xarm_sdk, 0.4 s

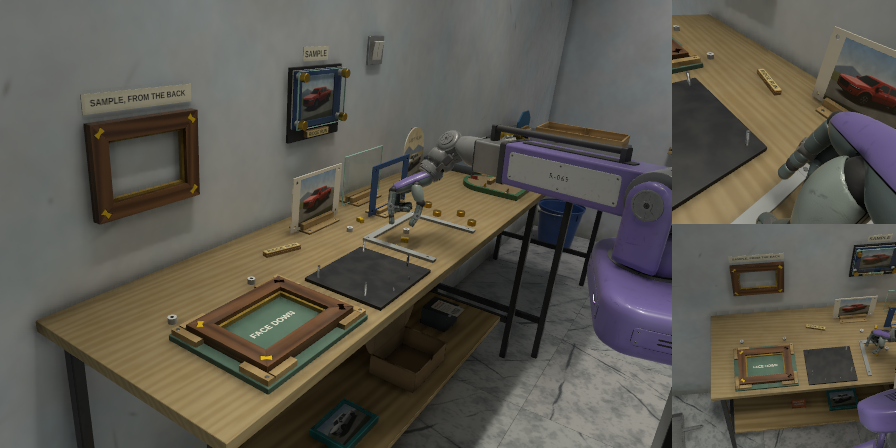R 578 -191 75, -11 42 -90, 98 20 -2, 17, tips 15 23 122, 15 72 123, 6 36 87, -8 31 78, -18 32 70. Base. Camera 309 1113 578, 30 -88 -37, -94 -35 6
arm.set_servo_cartesian([578.4, -191.4, 74.7, -178.7, -25.9, 101.0])
arm.set_gripper_position(151)
arm.move_thumb(15.0, 22.7, 122.0)
arm.move_index(15.3, 72.4, 122.8)
arm.move_middle(6.2, 36.1, 86.7)
arm.move_ring(-8.2, 31.1, 78.0)
arm.move_little(-18.1, 32.3, 70.1)
base.move(0.0, 0.0, 0.0)

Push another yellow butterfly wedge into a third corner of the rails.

arm.set_servo_cartesian([570.9, -244.4, 50.2, -178.2, -25.4, 99.6])
arm.set_gripper_position(152)
arm.move_thumb(14.5, 22.8, 122.1)
arm.move_index(14.4, 72.7, 122.7)
arm.move_middle(6.6, 36.0, 86.0)
arm.move_ring(-8.2, 31.0, 77.6)
arm.move_little(-17.8, 32.6, 70.6)
base.move(0.1, 0.0, 0.0)
